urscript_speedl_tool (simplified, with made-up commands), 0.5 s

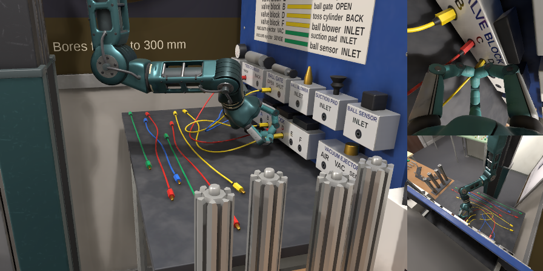R 186 330 924, 73 66 17, 52 -37 -77, 0, tips 0 -9 137, 6 3 134, -8 5 137. Base. Camera 375, 0 34 94, 100 -1 0

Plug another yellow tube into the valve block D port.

speedl(in_tool([-0.017, -0.010, -0.019, 0.01, -0.04, -0.01]), a=5)
rq_move(228)
set_thumb([0.000, -0.058, 0.036])
set_index([0.062, 0.034, 0.046])
set_middle([-0.064, 0.038, 0.049])
set_base([0.001, 0.000, 0.000])
